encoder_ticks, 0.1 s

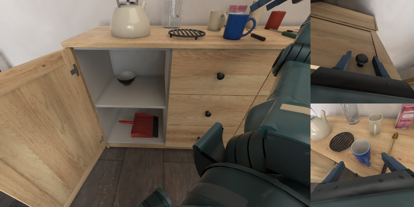R joints 122 82 -30 48 53 -110 -40, 265 -764 943, 80 -14 -58, -17 -99 1, 110. L joints 96 50 -124 76 -146 -53 -34, 592 180 679, 35 -94 0, 0 0 100, 63. Torso joints 22. Camera 92 -59 963, 58 -54 -61, -68 -73 0
3439,2983,1711,2594,2652,797,1594,110,3145,2618,641,2910,385,1440,1664,63,22

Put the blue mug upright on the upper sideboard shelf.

3347,3010,1708,2614,2739,848,1627,110,3148,2634,634,2901,374,1417,1673,63,22
